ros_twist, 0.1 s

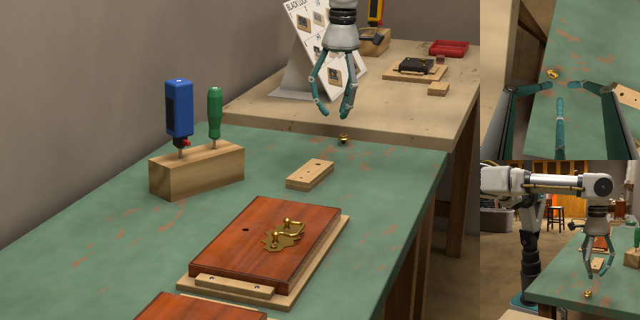R 526 -425 924, 0 1 -100, 16 99 1, 36, tips 0 -24 200, 21 12 199, -21 12 199. Base. Camera -45 1257 1428, 41 -85 -33, -90 -44 1

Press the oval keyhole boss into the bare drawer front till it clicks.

twist: {linear: {x: -0.016, y: -0.025, z: -0.067}, angular: {x: 0.00, y: 0.00, z: 0.00}}
gripper: {position: 0.036}
thumb: {thumb_x: 0.000, thumb_y: 0.000, thumb_z: 0.000}
index: {index_x: 0.000, index_y: 0.000, index_z: 0.000}
middle: {middle_x: 0.000, middle_y: 0.000, middle_z: 0.000}
cmd_vel: {linear: {x: 0.000, y: 0.000}, angular: {z: 0.00}}
